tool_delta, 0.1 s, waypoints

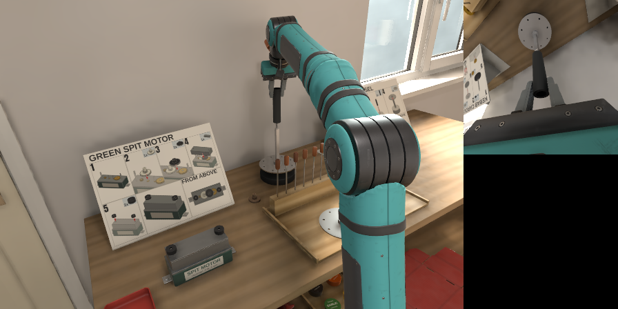R 133 309 1043, -4 93 37, -99 0 -10, 27. Base. Camera 651, -4 46 89, 100 8 0

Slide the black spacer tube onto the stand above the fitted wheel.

R507500518500500500473 B500501500
